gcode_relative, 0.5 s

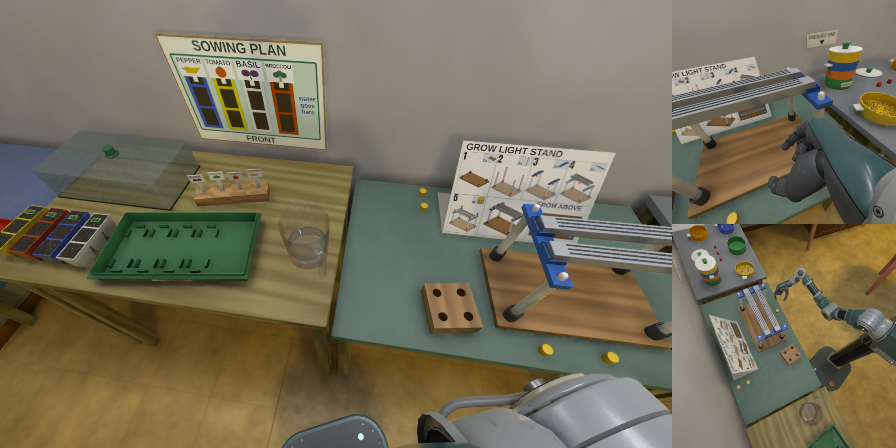R 107 -685 196, 57 33 -75, 49 -87 0, 28, tips 15 17 124, 15 76 125, 7 43 74, -10 41 66, -22 40 59. Base. Head -15 52. Camera 121 -26 737, 60 -16 -79, -26 -97 0

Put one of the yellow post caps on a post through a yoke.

G91 G1 X-13.8 Y-4.9 Z-108.4 A2.2 B-4.8 C-17.8 S28.1
